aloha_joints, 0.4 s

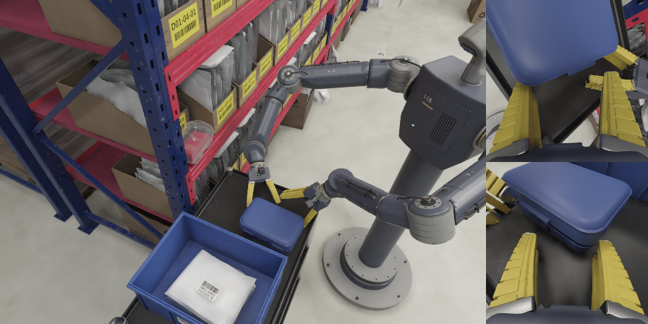R joints 80 41 -117 77 -14 35 -106, 686 -172 875, 25 81 -53, 93 -35 -11, 96. L joints 90 11 -121 106 -164 61 133, 610 -83 908, 56 -34 -76, 24 -80 54, 110. Camera 1116 501 1959, -31 -62 -72, -89 45 -1
[1.579, 0.197, -2.106, 1.847, -2.859, 1.068, 2.320, 1.00, 1.394, 0.722, -2.046, 1.340, -0.253, 0.604, -1.855, 0.87]

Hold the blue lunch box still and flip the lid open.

[1.579, 0.197, -2.104, 1.843, -2.853, 1.065, 2.315, 1.00, 1.387, 0.697, -2.041, 1.295, -0.255, 0.630, -1.854, 0.87]
